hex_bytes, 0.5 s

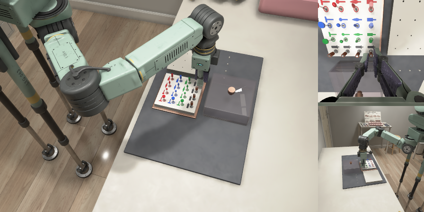R 91 784 618, 0 100 0, 31 0 95, 11. Base. Camera 1628, -5 83 55, 100 6 0

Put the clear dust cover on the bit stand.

7ED7FA756800800800D8D800800800
